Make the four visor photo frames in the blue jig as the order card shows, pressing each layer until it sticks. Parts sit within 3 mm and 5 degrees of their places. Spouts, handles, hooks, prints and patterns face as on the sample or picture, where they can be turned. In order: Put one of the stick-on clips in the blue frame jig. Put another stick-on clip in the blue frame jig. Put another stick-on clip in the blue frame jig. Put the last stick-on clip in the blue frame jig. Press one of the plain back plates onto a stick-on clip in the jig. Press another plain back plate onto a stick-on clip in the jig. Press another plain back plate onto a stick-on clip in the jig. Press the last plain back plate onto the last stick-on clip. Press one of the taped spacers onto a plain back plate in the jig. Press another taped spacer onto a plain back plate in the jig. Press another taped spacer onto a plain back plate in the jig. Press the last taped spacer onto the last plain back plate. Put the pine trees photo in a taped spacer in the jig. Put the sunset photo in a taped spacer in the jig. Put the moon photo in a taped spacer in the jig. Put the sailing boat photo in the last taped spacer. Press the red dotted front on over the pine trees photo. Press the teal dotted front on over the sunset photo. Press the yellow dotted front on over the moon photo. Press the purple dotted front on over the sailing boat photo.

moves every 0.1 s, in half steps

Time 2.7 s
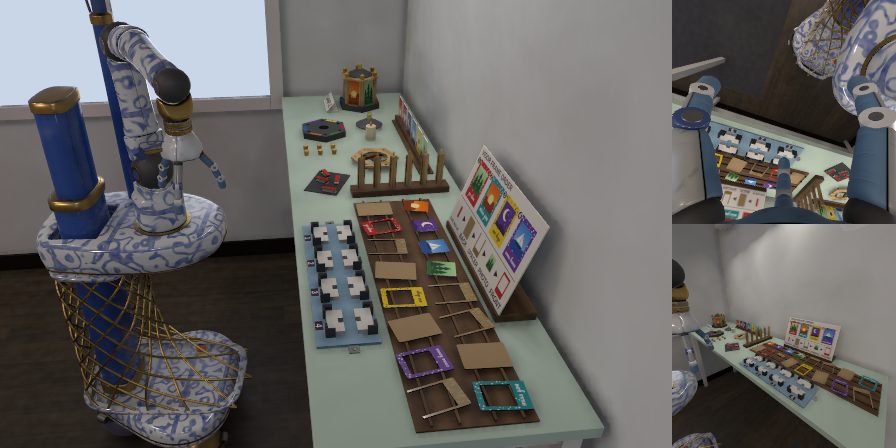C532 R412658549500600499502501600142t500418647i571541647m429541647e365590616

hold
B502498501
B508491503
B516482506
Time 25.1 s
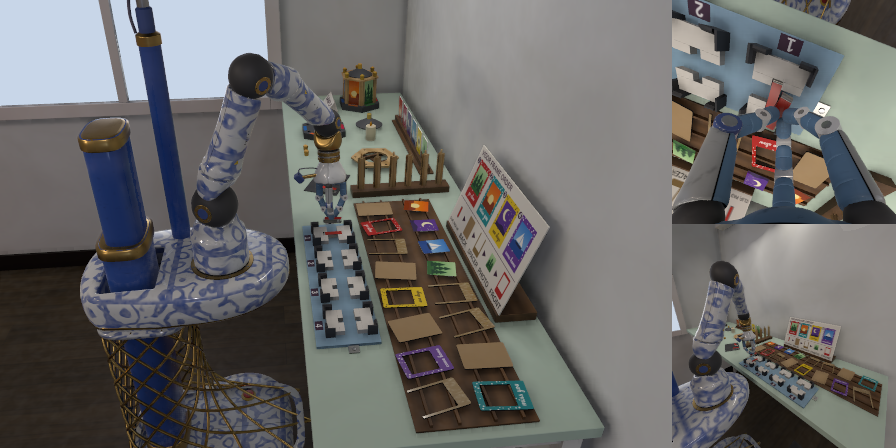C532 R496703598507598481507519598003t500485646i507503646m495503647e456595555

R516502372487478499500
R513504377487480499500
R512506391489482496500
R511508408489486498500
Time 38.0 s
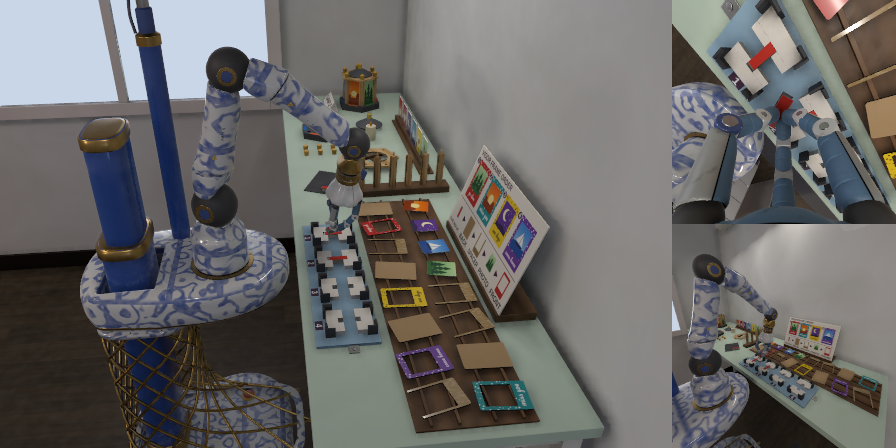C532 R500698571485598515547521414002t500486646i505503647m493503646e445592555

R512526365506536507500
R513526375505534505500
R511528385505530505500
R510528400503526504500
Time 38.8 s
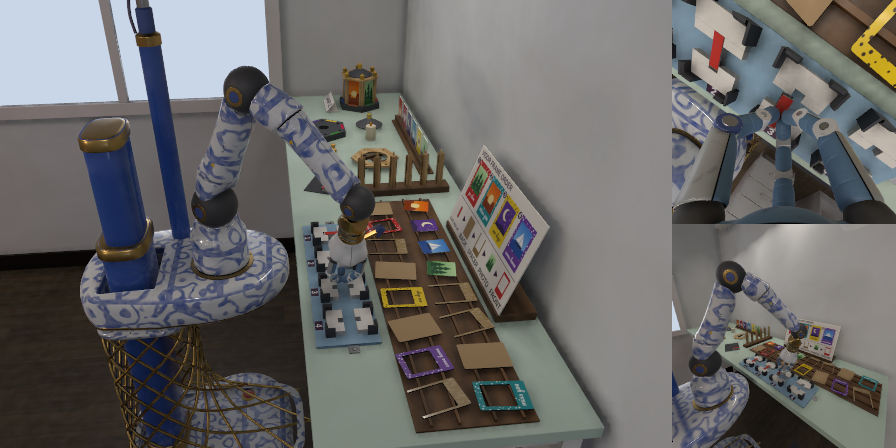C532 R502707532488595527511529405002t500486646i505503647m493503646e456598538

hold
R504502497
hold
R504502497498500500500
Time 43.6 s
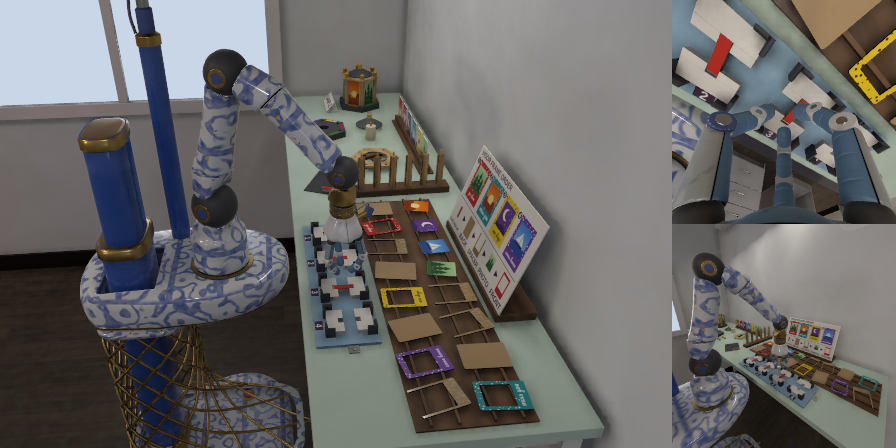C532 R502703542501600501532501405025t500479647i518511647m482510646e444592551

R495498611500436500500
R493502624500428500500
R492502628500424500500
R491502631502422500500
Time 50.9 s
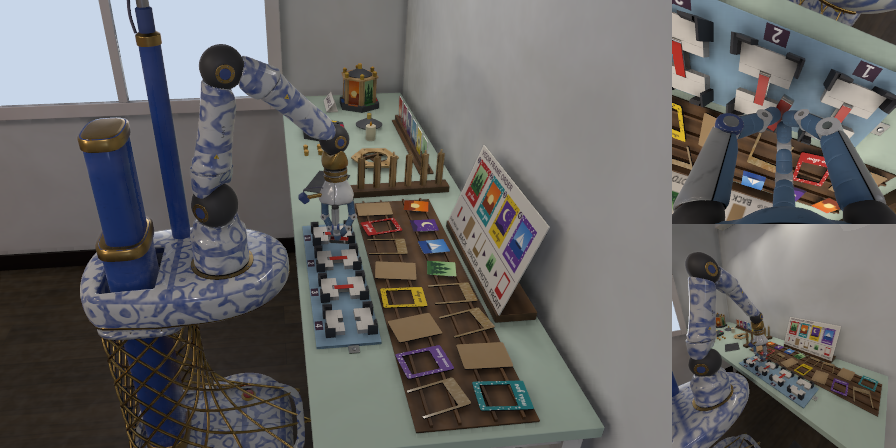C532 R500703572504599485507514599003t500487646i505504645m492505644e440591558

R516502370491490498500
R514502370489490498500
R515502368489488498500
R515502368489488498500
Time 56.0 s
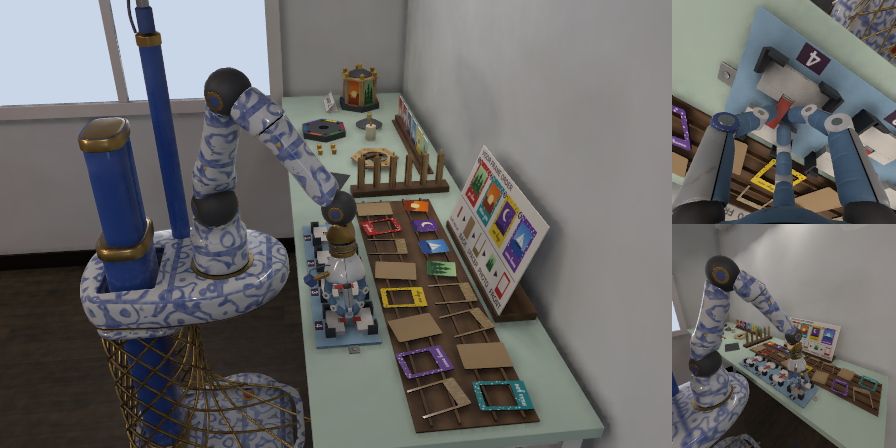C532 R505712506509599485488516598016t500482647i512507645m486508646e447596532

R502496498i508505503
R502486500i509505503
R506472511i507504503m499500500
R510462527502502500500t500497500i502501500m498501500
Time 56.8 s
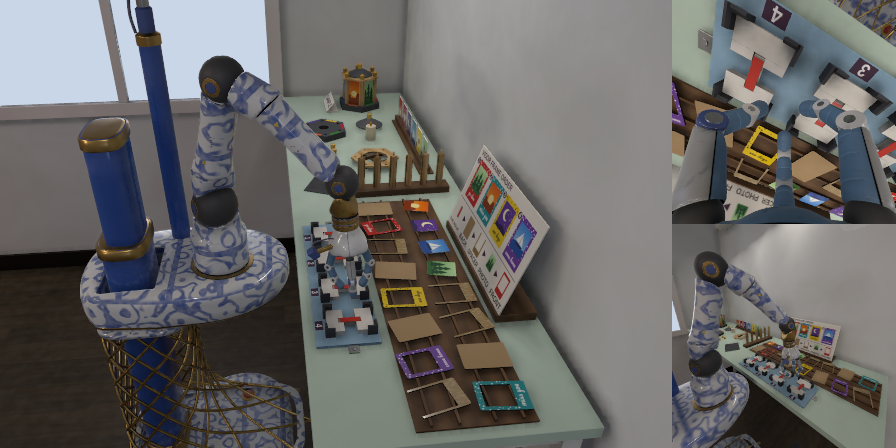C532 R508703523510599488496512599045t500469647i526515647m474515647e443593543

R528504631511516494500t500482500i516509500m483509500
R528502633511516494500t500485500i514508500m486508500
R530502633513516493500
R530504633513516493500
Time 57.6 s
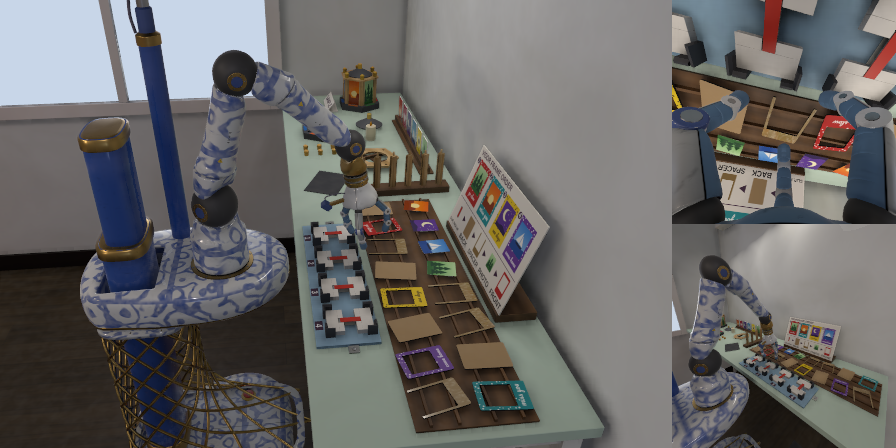C532 R519703579519598498520498598087t500448647i544526647m456525647e449593553

R531502637510516490500e541512528
R528502635510518490500
R528502633510518490500
R528502631510516490500
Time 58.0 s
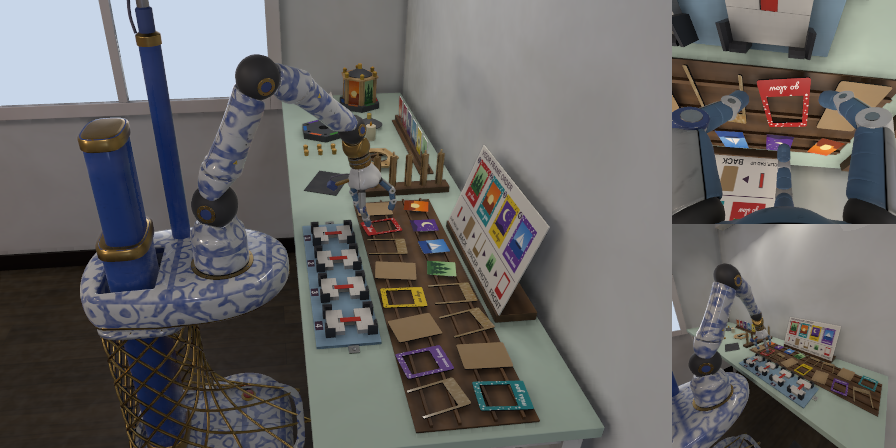C532 R524703608526597501532490594087t500448647i544526647m456525647e461597558

R524504615508514490500
R522508595506510491500
R516514566505508493500
R513520540
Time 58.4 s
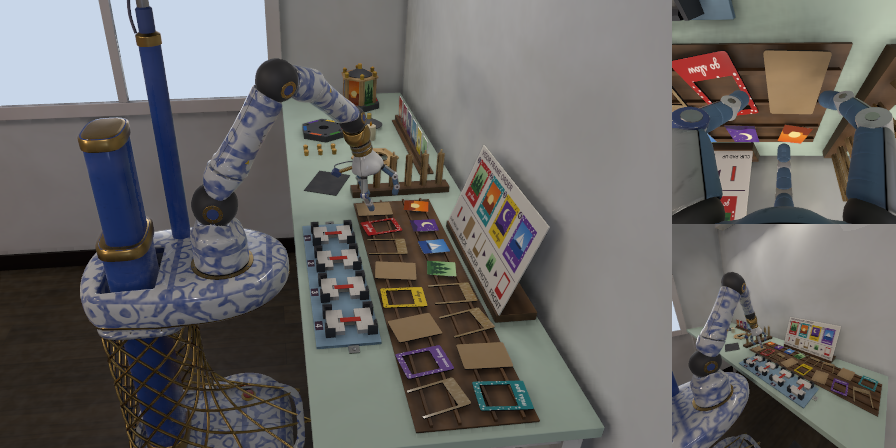C532 R528704628531595503539485591087t500448647i544526647m456525647e469602568

R508518517502502498500
R505514503
hold
R503504495
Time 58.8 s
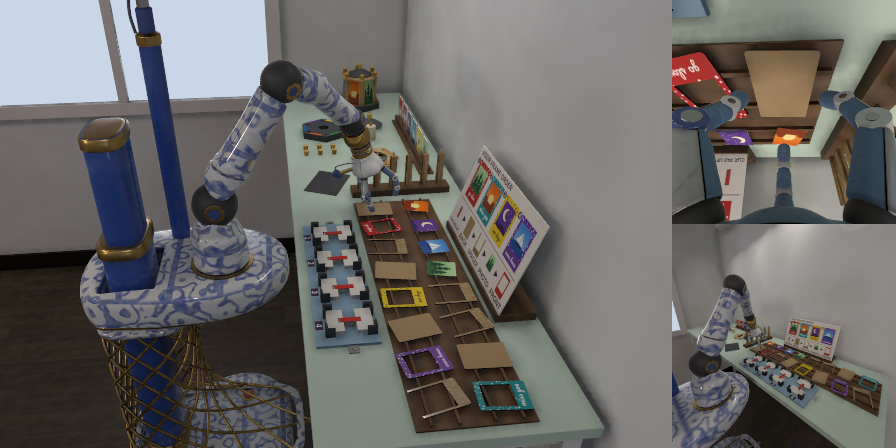C532 R529706631532595503539484590087t500448647i544526647m456525647e471603570

hold
hold
R504506497
R506512499
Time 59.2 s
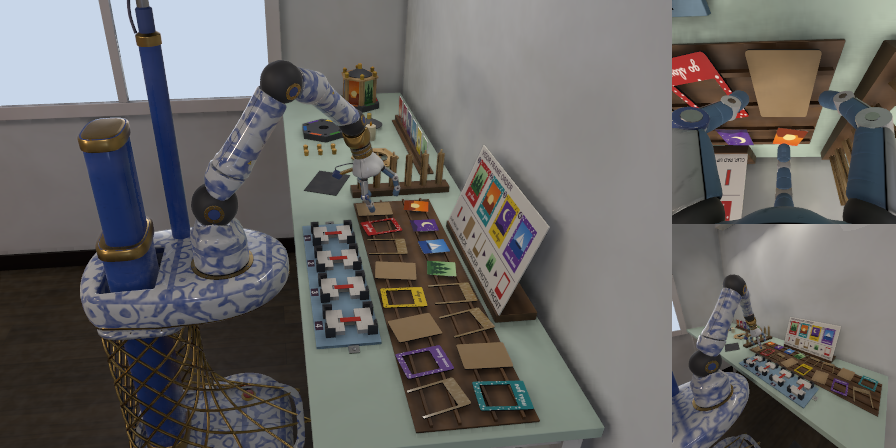C532 R529706631533594503539483590087t500448647i544526647m456525647e471603570

R508520498
R510524498
R507520496
R505514497t500503500i498499500m502499500
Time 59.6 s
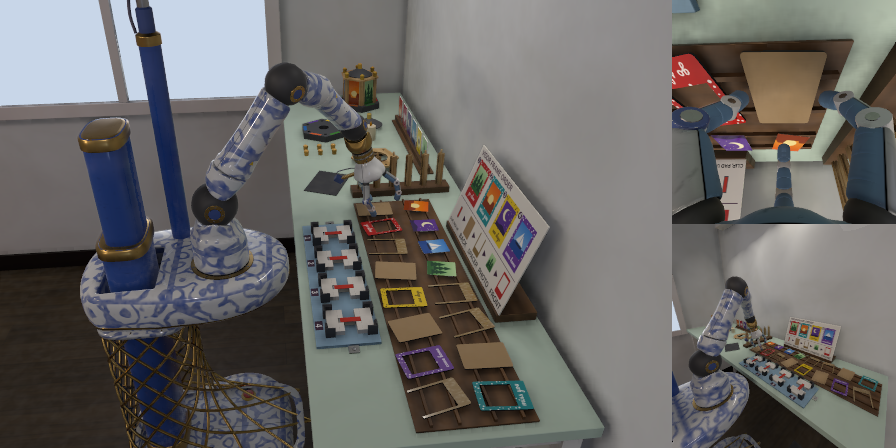C532 R530710631532595503539483590087t500448647i544526647m456525647e473605571

Rt500508500i493496500m507496500
Rt500512500i490494500m510494500
R504504497t500507500i494496500m506497500
Rt500504499i495497499m505497499
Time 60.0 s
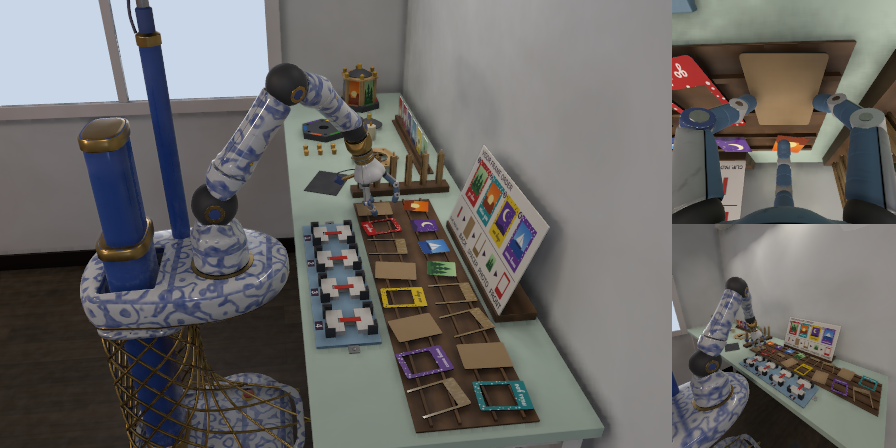C532 R530711631533594503539483590069t500458647i538522647m463521647e473605571

R504504497t500507499i490494498m509495498
Rt500507499
hold
R502496498
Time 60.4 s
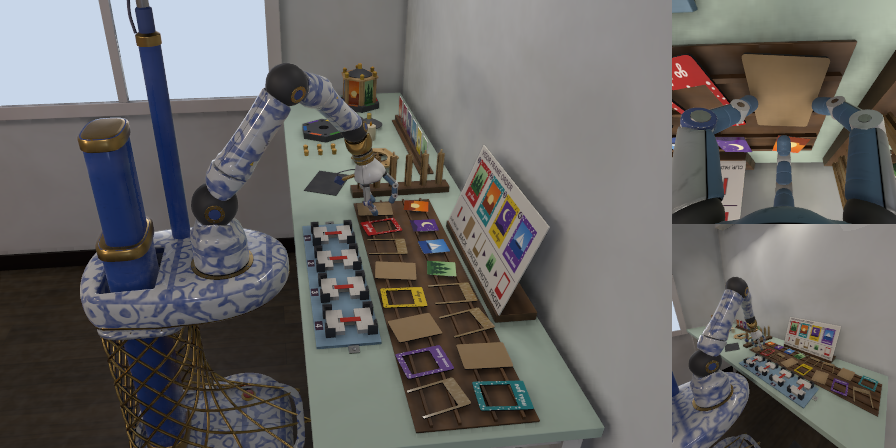C532 R530711631533595503539484590062t500459647i535524647m471517645e473605571

R502484498
R496470491
R487460478500498500500
R471466461
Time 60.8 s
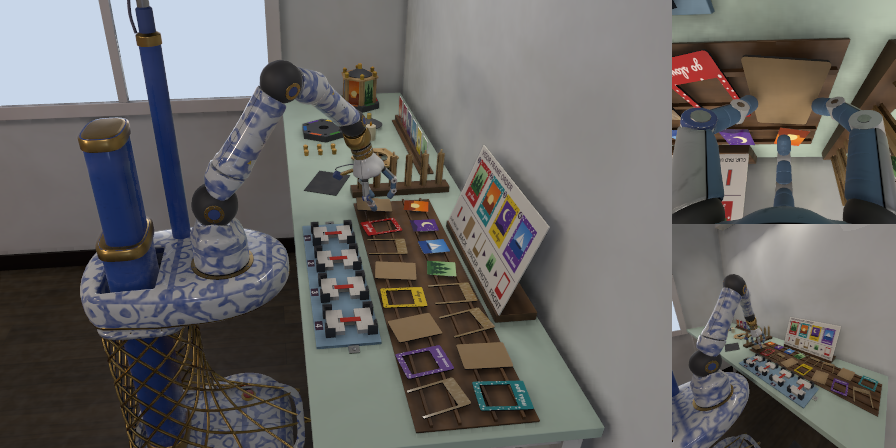C532 R529705629533594503539483591061t500459647i534524647m472516645e469602569

R456478446500498502500
R442490426500496502500
R431498414500494502500
R428502409
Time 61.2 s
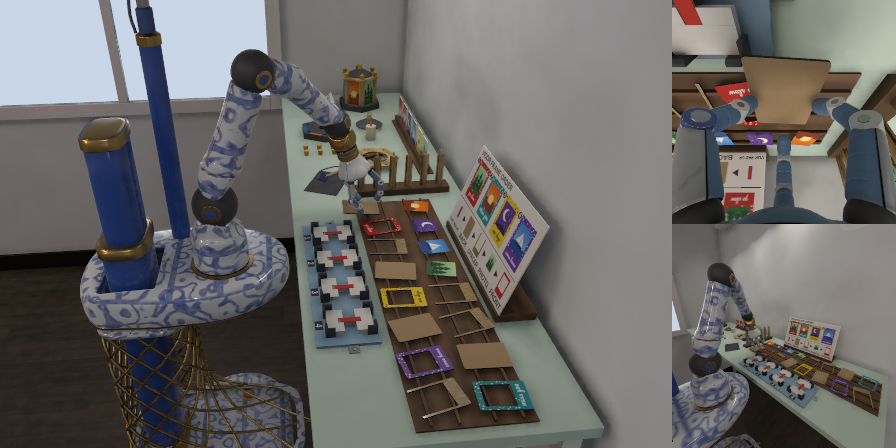C532 R517702616533594505536483592061t500459647i534524647m472516645e453594563

R428502411498496502500
R436502419498496502500
R445502432501496504500
R463508451
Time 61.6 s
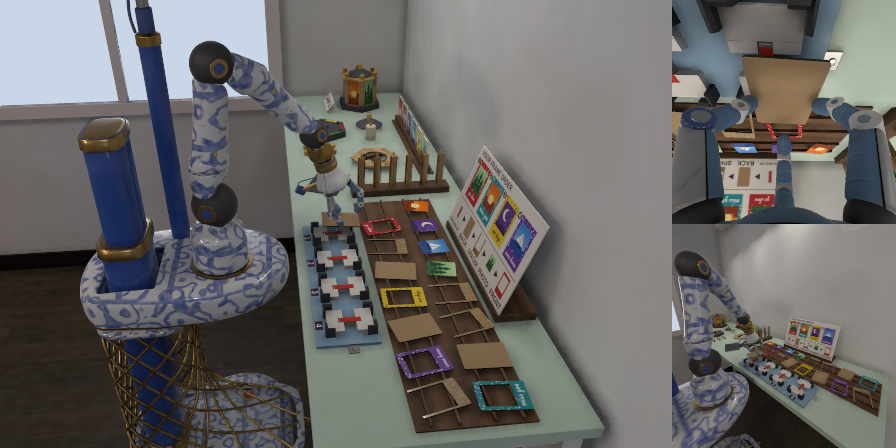C532 R503702600533594505533483593061t500459647i534524647m472516645e432590563

R477512468498498502500
R490512484
R498508490
R501504494500500502500
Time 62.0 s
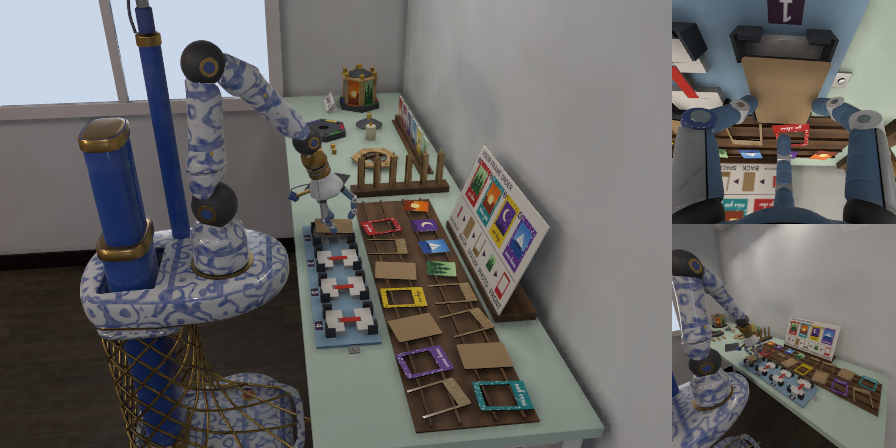C532 R500705596532595505533484593061t500459647i534524647m472516645e430590563

hold
hold
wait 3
R499498496
hold
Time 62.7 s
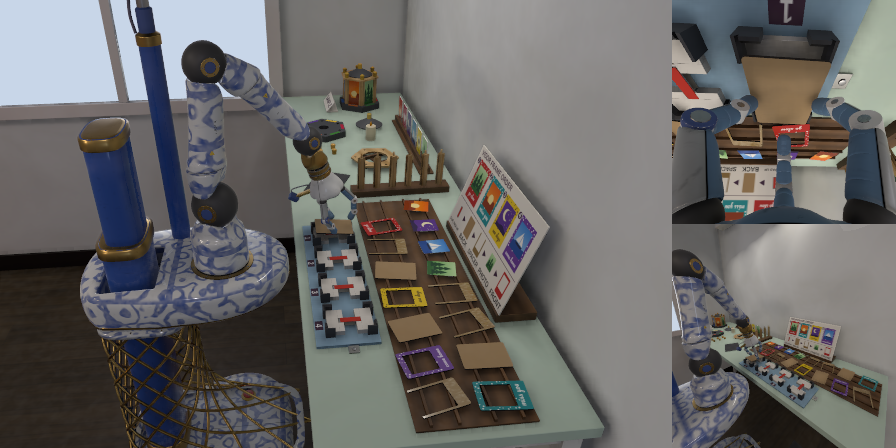C532 R500705596532595505533484593061t500459647i534524647m472516645e430590563

hold
hold
R499502494500498492500
R494502493499498486500
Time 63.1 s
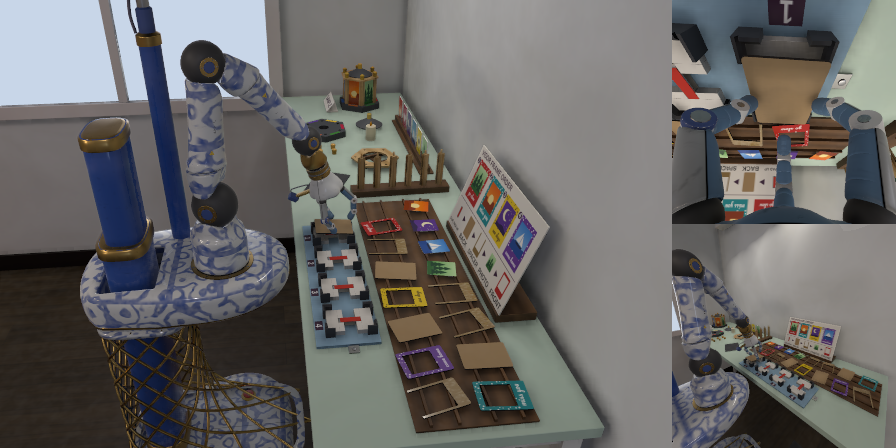C532 R500705596534594505532484593061t500459647i534524647m472516645e429590563

R495502495499498488500
hold
hold
hold
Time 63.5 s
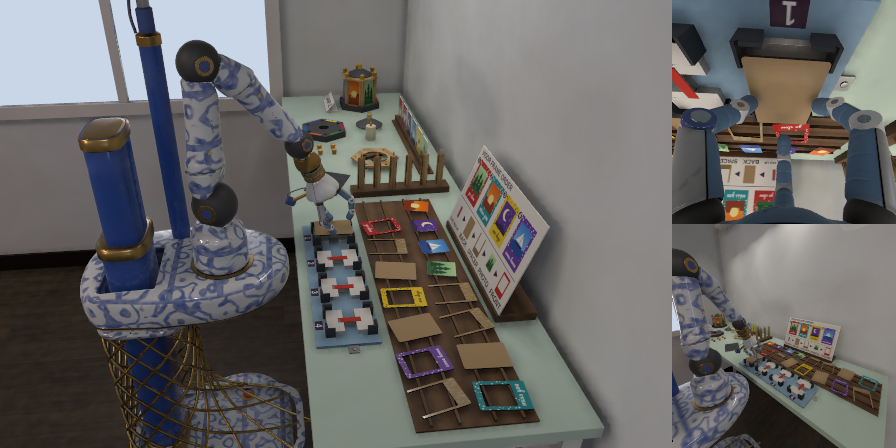C532 R499705596539592505530482594061t500459647i534524647m472516645e426590564

R501498496
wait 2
Re470508512
Re459518511
Re453528508
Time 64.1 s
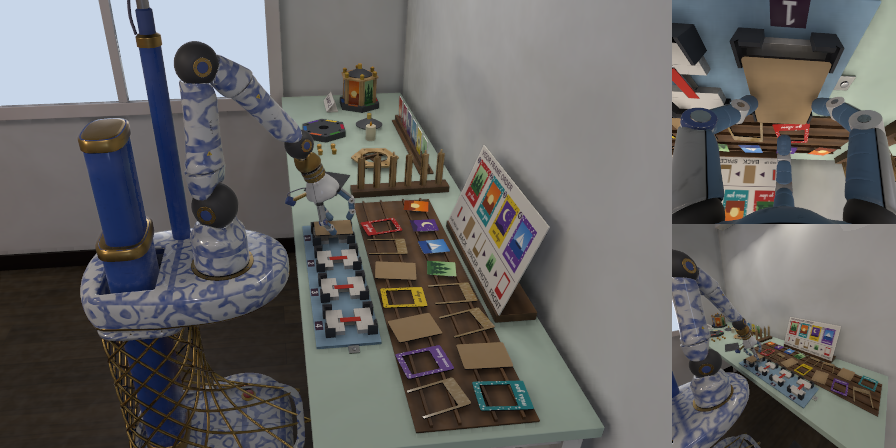C532 R499705596539592505531482594061t500459647i534524647m472516645e425591564

Re448536505
R504500497e447540503
Re452540504
R504502497e458536503
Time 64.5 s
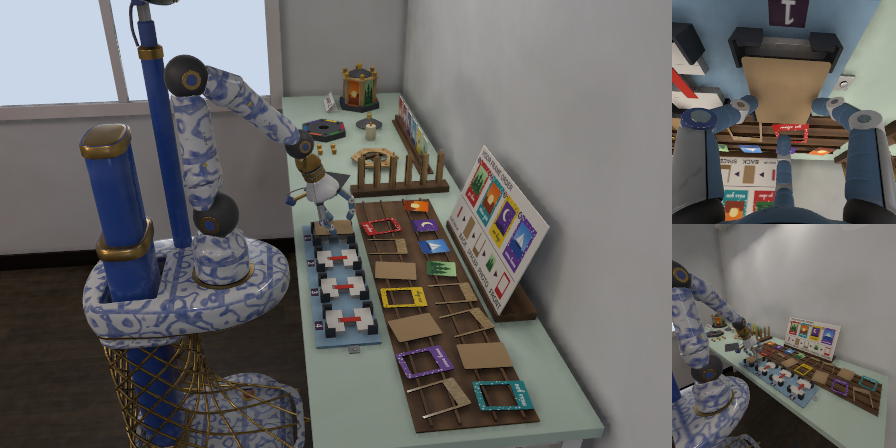C532 R499705596539592505531482594061t500459647i534524647m472516645e418599564

Re466526503
hold
hold
R501502496
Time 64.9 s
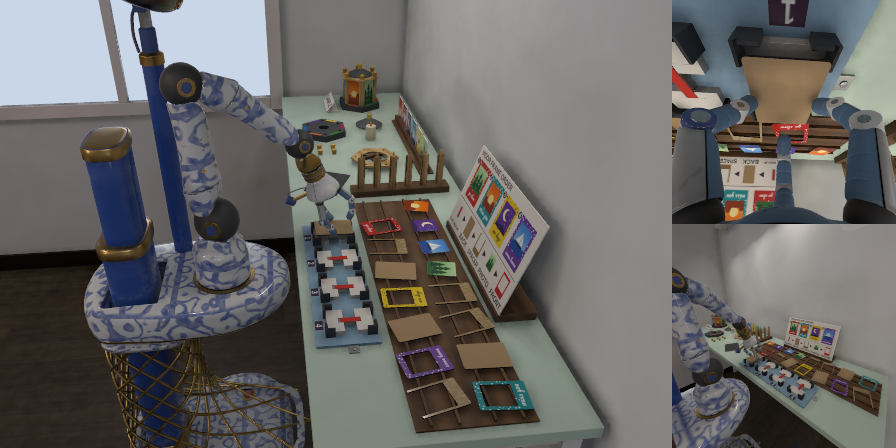C532 R499705596539592505530482594061t500459647i534524647m472516645e416602564

hold
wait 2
R501504496
R499508494502498500500
R499512494
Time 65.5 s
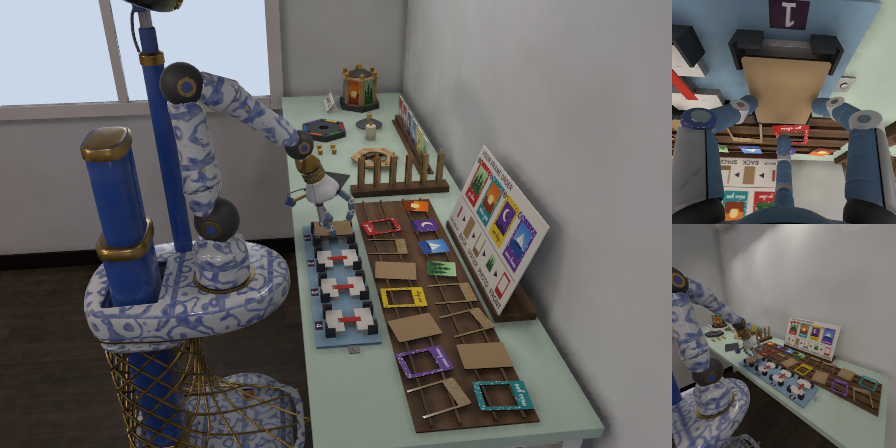C532 R499706596539592505530482594061t500459647i534524647m472516645e416602564

R501512496
R501512496
R501512496
R501512496
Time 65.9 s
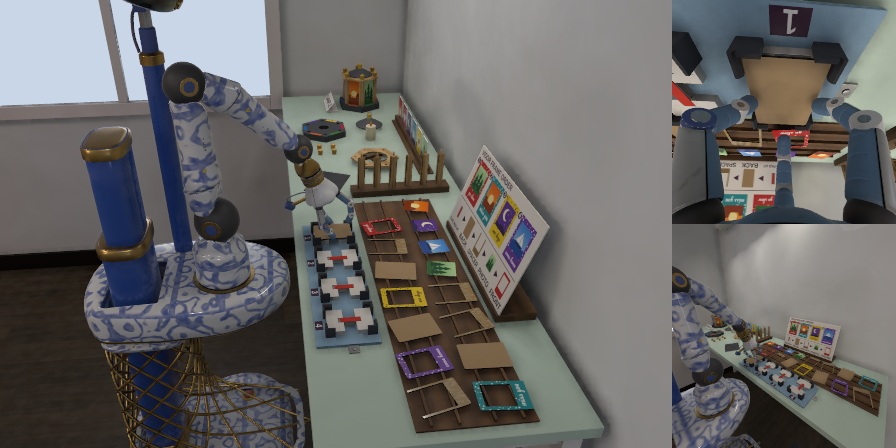C532 R498709596539592506530482594061t500459647i534524647m472516645e418602564

R503512495
R501510496
R501512496
hold
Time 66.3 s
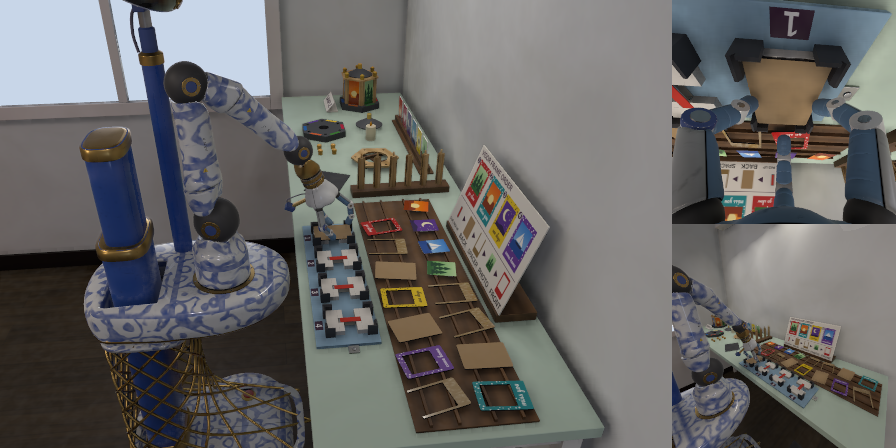C532 R498709596539592505529482594060t500459646i533525646m472516645e419601564

hold
R504504497i494492499
R504498497t500503499i497494499m497502500
Rt500497500i503498500m491505501
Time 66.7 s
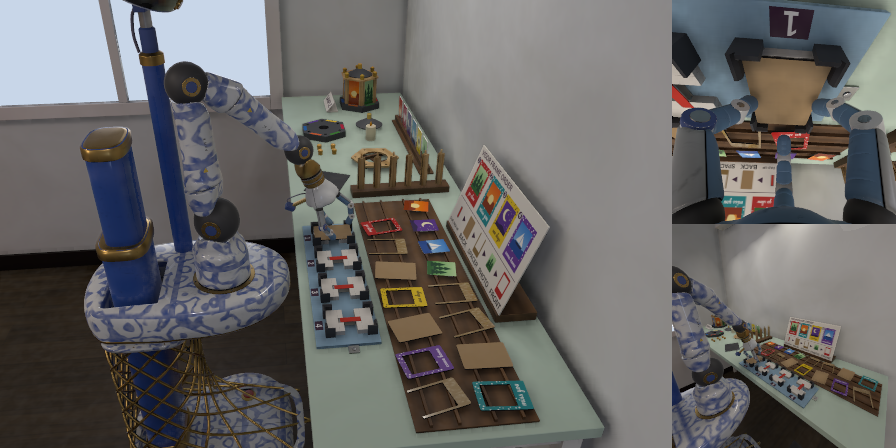C532 R498709596539592505529482594062t500459646i534524646m471517645e418602564

R501498496t500494500i507500500m488507501
Rt500494500i508500500m490506501
Rt500494500
Rt500498500i503500500
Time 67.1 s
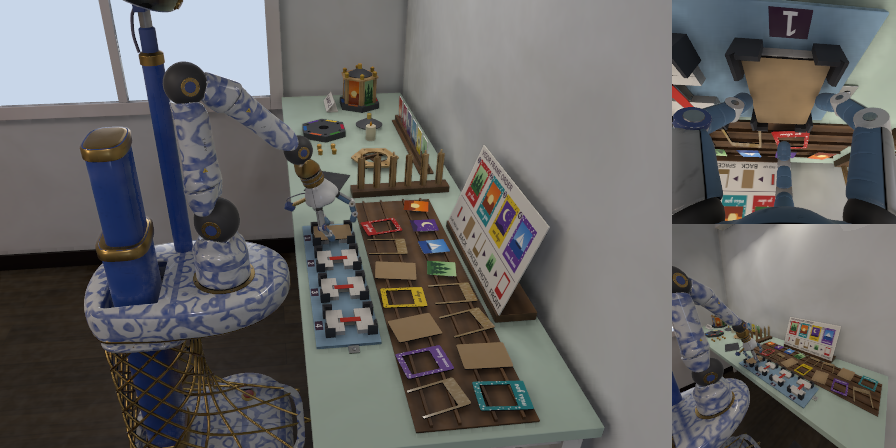C532 R498709596539592506530482594079t500452646i541524646m460523646e418602564

hold
R502494498
R503484495
R507474486
R512470471t500497500i502501500m497502500
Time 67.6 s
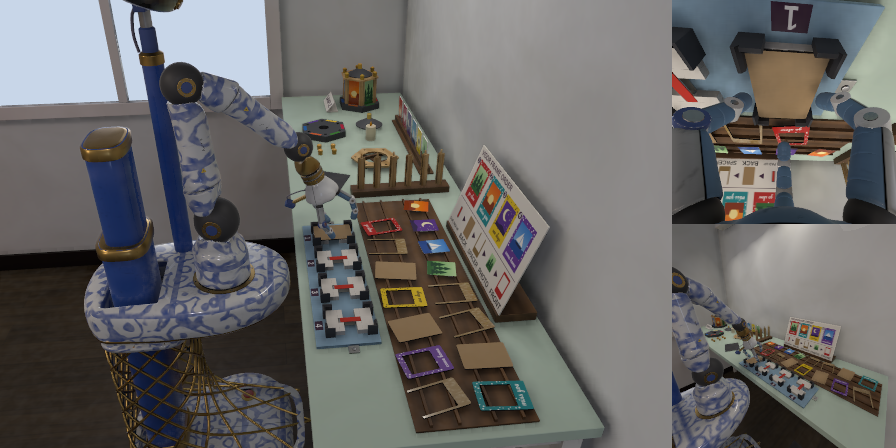C532 R499706595539592506530482594079t500452646i541524646m460523646e415602563

R524478448500498502500t500496500i504502500m495503500
R536490427
R549498404501496504500
R554502388501496504500
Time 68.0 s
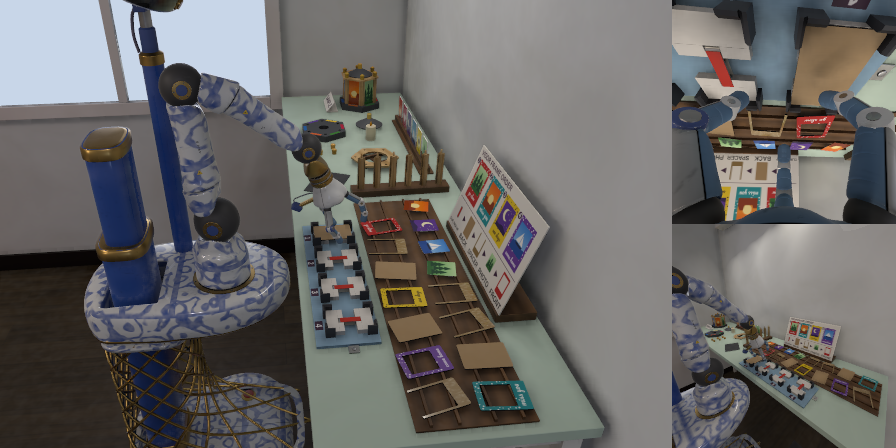C532 R505703581538592507528482594087t500449646i545525646m455526646e417601560

R558502379498496502500
R558502379498496502500
R560502377498496502500
R562504377498496502500
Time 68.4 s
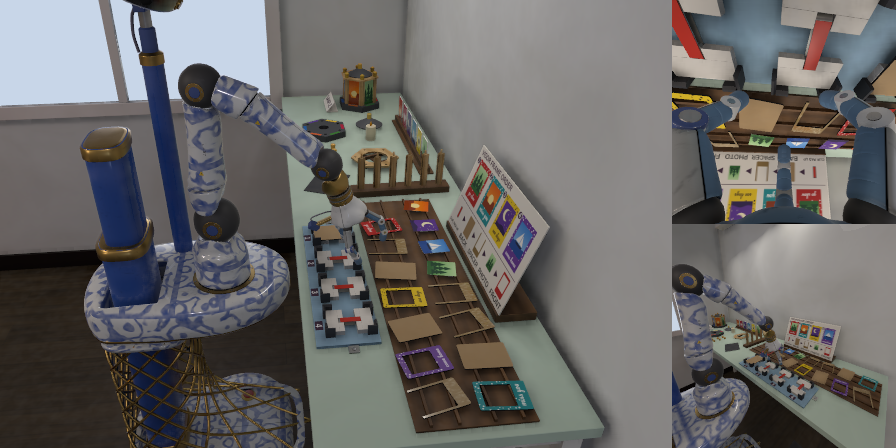C532 R517702557535593508525482595088t500448646i545526646m455526646e430601557

R562506377498496502500
R560506377498496502500
R560504375498496502500
R560504377498496502500
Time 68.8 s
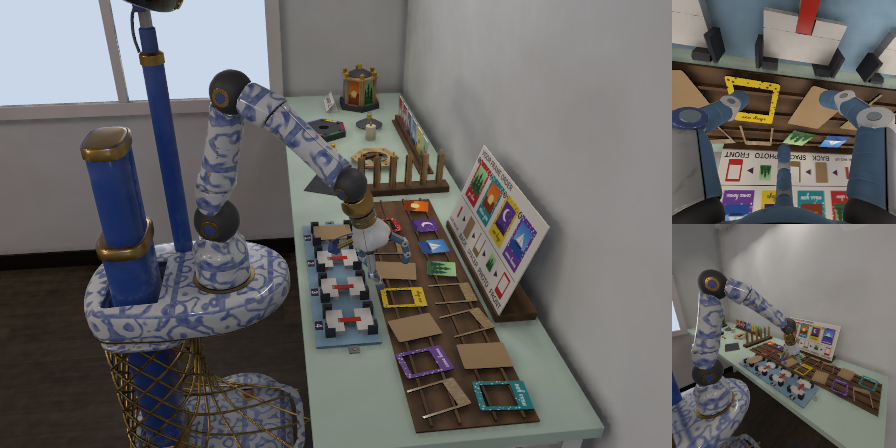C532 R528702532533594509522483596088t500448646i545526646m455526646e447604552

R562504379498498502500
R559506381498498502500
R553506393498496502500
R545508413
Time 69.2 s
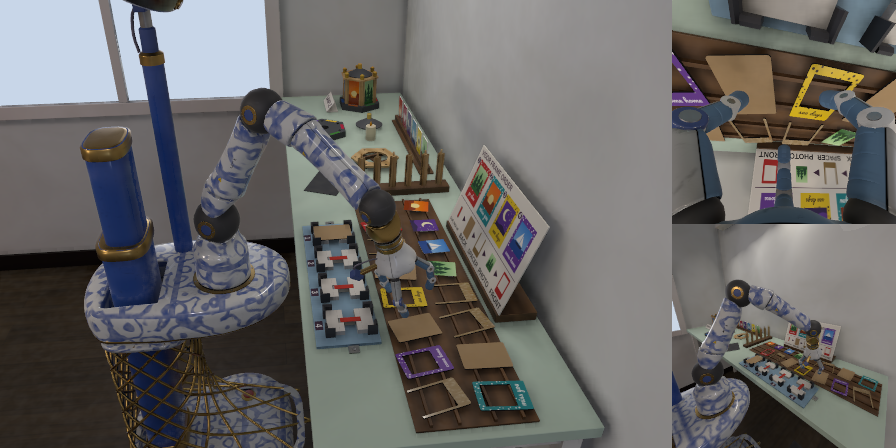C532 R539703508530595510520484597088t500448646i545526646m455526646e464611542

R532514440
R520520461
R512520481
R508516490500500500500
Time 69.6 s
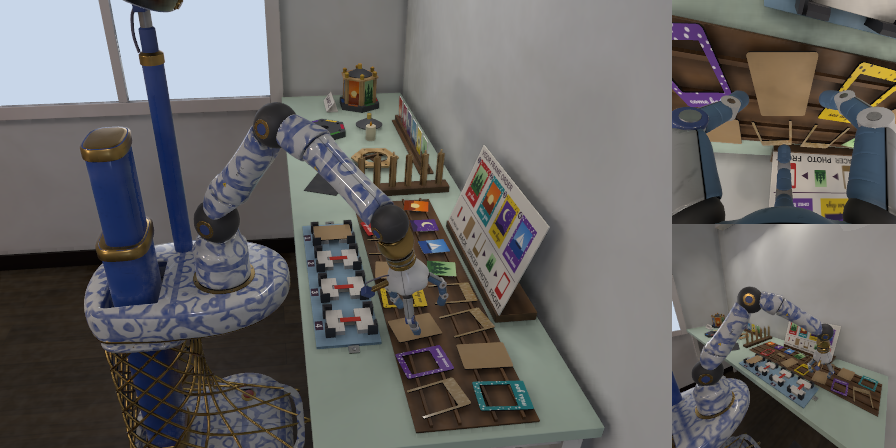C532 R544706499530595510519484597088t500448646i545526646m455526646e470616536

hold
R504504497
hold
hold
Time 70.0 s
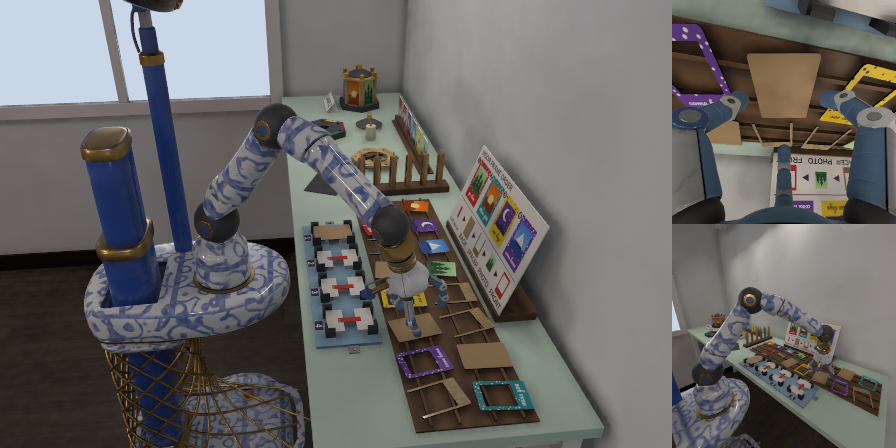C532 R544706499530595510519484597088t500448646i545526646m455526646e470616536

hold
hold
hold
R505504497
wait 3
R505508497
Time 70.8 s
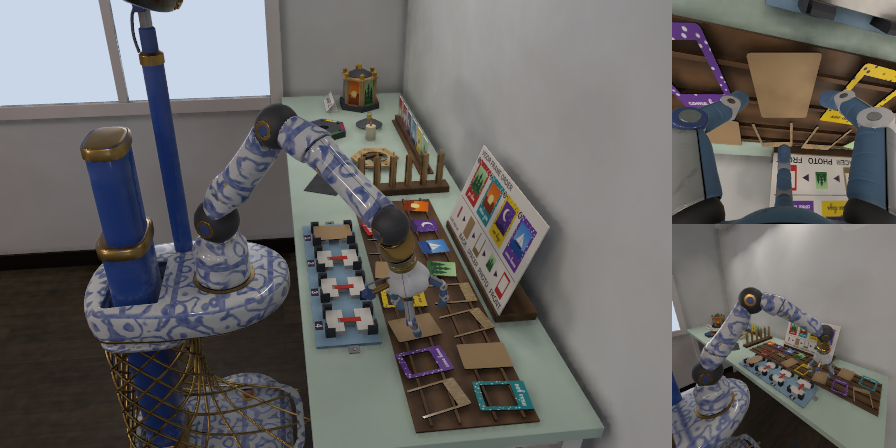C532 R544706499530595510519484597088t500448646i545526646m455526646e471616536

R508512498
R512520499
R513524501
R510522500
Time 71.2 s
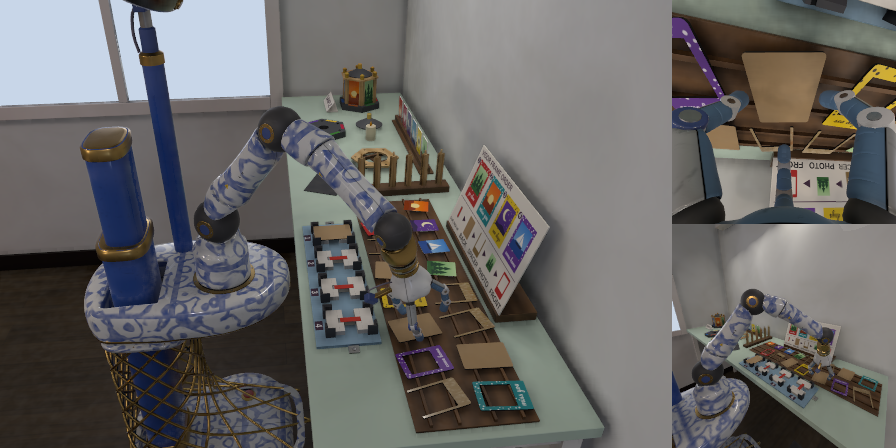C532 R546710500530595510519484597088t500448646i545526646m455526646e472618535

R508514498t500503500i497499500m503498500
R505508497t500509500i492496500m507496500
R504506497t500512500i489494500m511494500
Rt500504500i497498500m503498500
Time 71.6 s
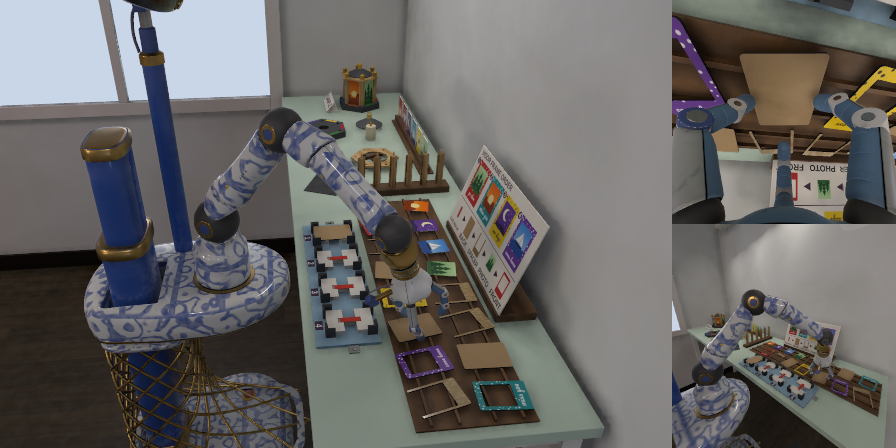C532 R546711500530595510519484597071t500458646i538522646m462522646e473618535

R504504497t500504500i495497500m506497500
Rt500507499i490494499m509495499
Ri490494498
hold
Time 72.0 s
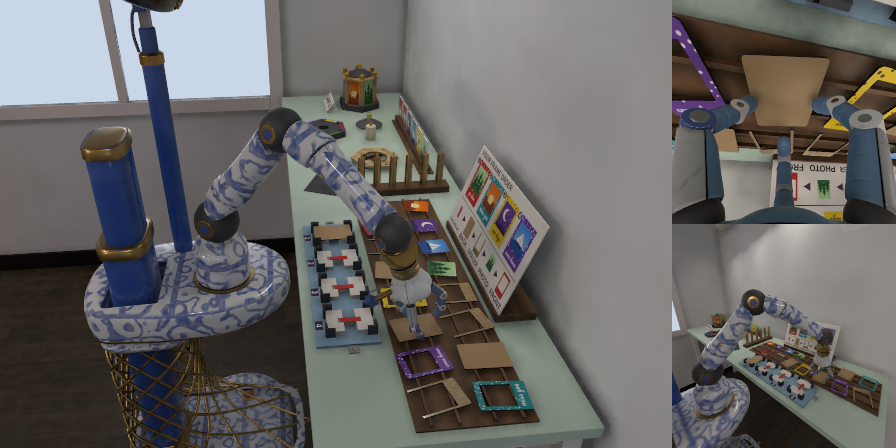C532 R546711500530595510519484597063t500459646i535524647m470518646e473618535

R504496497500500500500
R502486498
R493470497
R480460500500502500500
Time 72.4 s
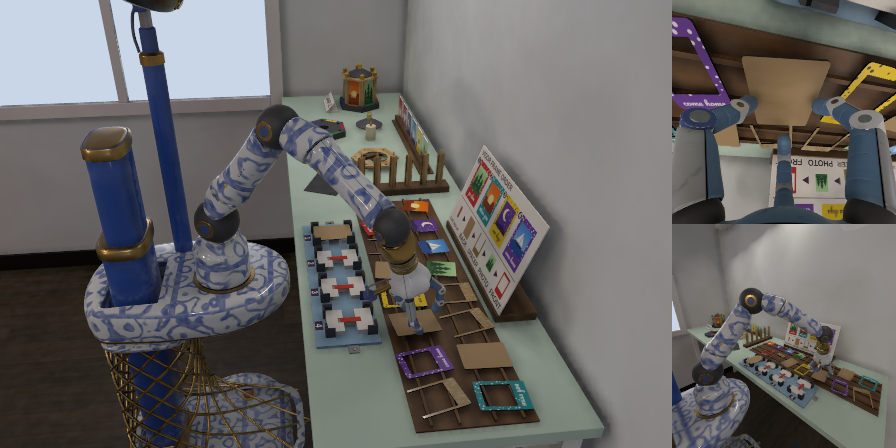C532 R544707500531595510519484597061t500459646i534524646m471517645e471617536

R454466504500506500500
R430478507500510502500
R406492508500512502500
R392500510500512502500
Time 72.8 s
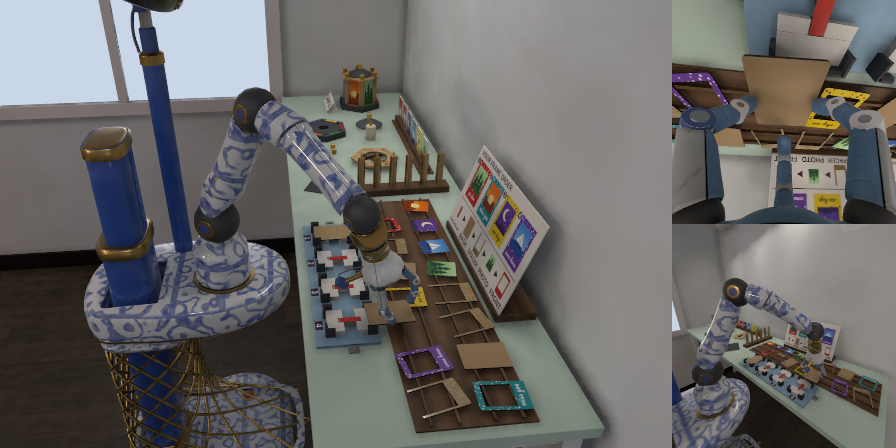C532 R528702502531595507526484595061t500459646i534524646m471517645e459609541

R396504512502512502500
R414506510502510502500
R442512506500508502500
R464516502
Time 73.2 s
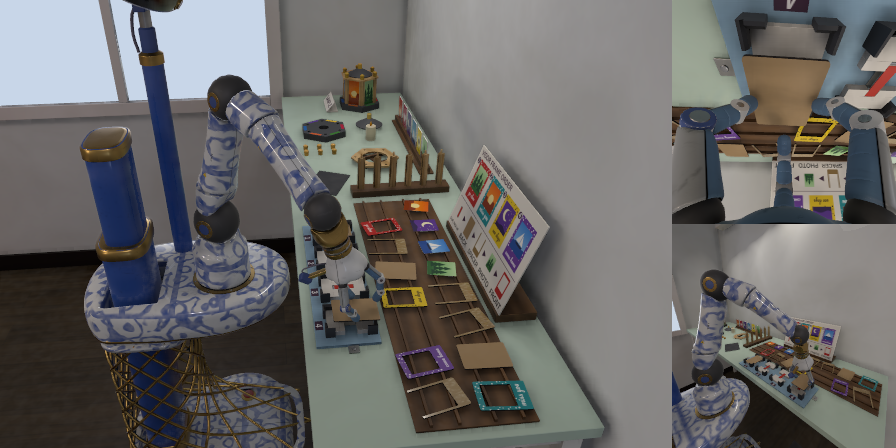C532 R511703504532595505533484593061t500459646i534524646m471517645e446604546

R485516497
R497512496
R504508497
hold
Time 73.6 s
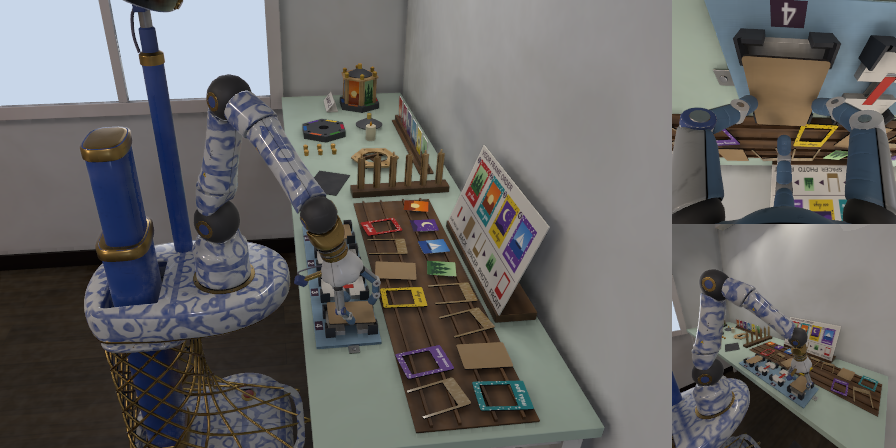C532 R510705504531595505533484593061t500459646i534524646m471517645e445604546

hold
hold
R500506498500500498500
R496510499499498494500
R496516499499498494500
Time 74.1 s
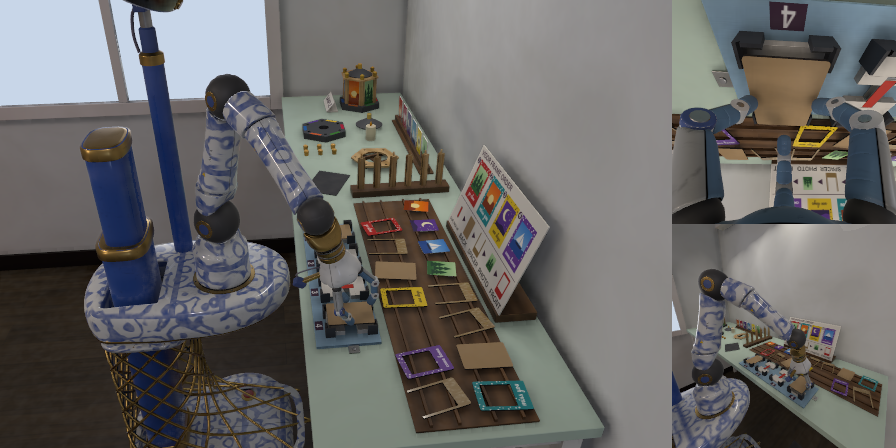C532 R509706504534594505531484594061t500459646i534524646m471517645e444604546

R500520498
R504522497
R503518495
R503516495
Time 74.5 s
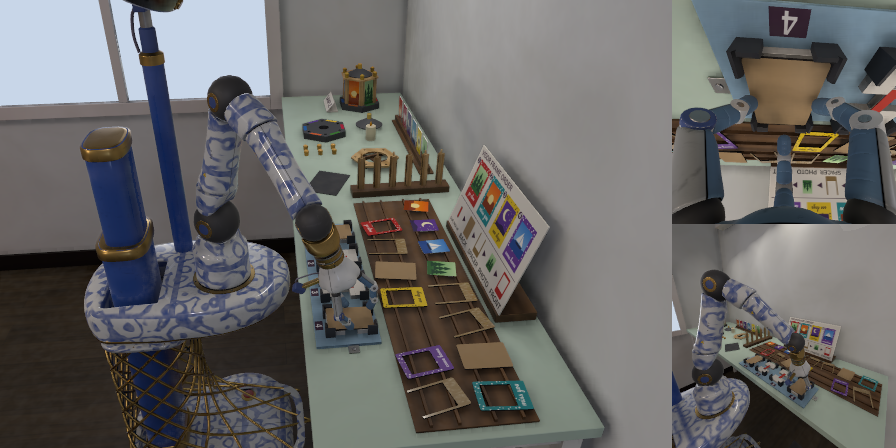C532 R509709504535594505531484594061t500459646i534524646m471517645e446604545

R502516498
R502514498
R504516497
hold
hold
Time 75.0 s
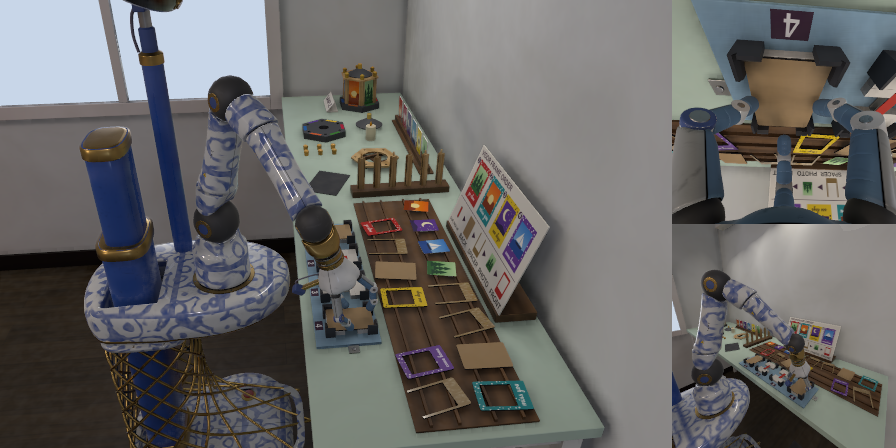C532 R509710504534594504531485594061t500460646i534526646m471517645e446604545

R504508499i493492499
R504502499t500502500i496494500m497501500
R504500499t500497500i502498500m492505501
Rt500494500i506500500m488507501
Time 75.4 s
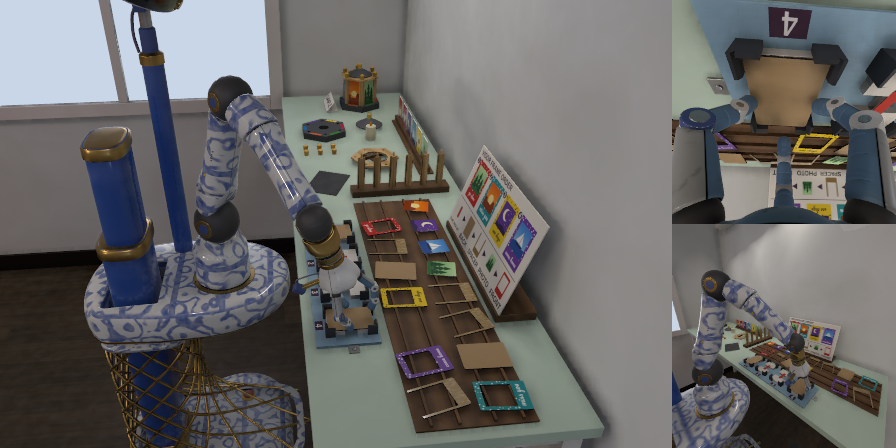C532 R509709505534594505531484594065t500458646i534524646m467519646e446604545

Rt500493500i508500500
Rt500495500
hold
R501502496i501500500
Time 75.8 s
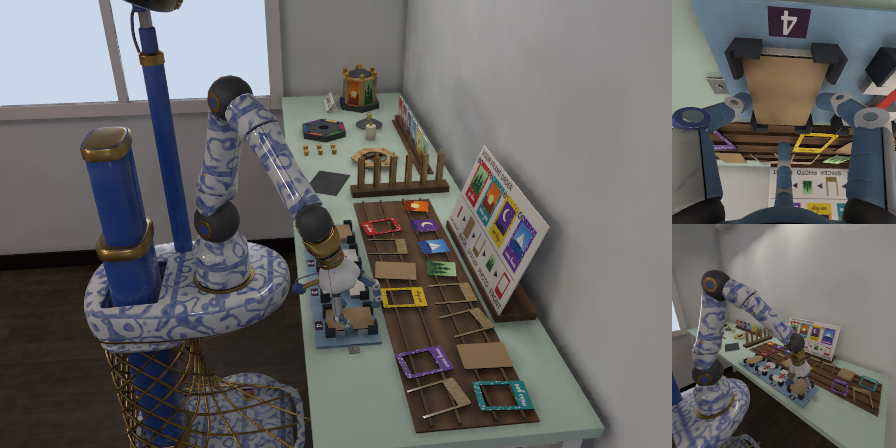C532 R509709505534594505531484594079t500452646i541524646m460524646e446604545

R501494496
R504484499
R506472507
R508462519
